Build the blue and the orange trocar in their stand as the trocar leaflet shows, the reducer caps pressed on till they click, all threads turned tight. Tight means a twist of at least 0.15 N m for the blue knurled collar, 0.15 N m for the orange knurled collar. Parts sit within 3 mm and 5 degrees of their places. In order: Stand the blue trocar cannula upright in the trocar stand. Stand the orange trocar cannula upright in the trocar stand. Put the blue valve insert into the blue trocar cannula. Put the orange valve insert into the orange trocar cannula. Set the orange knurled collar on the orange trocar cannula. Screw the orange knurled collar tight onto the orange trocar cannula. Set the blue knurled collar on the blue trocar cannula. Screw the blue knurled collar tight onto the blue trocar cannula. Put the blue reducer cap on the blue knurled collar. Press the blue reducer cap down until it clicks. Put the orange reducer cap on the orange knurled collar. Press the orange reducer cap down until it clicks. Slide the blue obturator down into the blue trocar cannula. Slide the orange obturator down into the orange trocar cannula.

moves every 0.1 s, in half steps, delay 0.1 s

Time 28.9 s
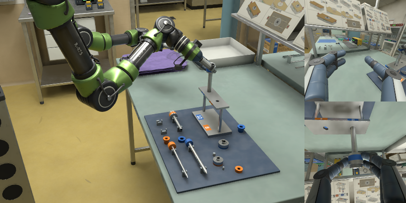C530 R549621525567568529461498592027t500477645i512521646m488522646e451613464 L530621594597500476476500403045t500532645i512469646m488469646e415603570

R498524499
R498550499
R495580497500500498500
R495592497
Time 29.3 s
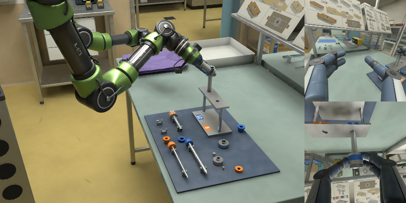C530 R549626525567568529461499592027t500477645i512521646m488522646e450614463 L530621594597500476476500403045t500532645i512469646m488469646e415603570

R497588497
R498572499
R498544499
hold
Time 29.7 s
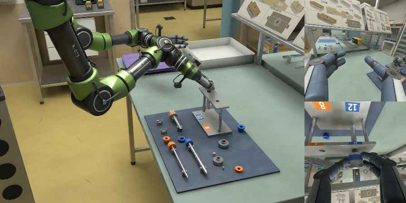C530 R549641525568568529461499592027t500477645i512521646m488522646e447615461 L530621594597500476476500403045t500532645i512469646m488469646e415603570

hold
hold
Rt500511497i500492498m500491498
R500502498t500499500i500499500m500499500
Rt500499500i500502500m500501500
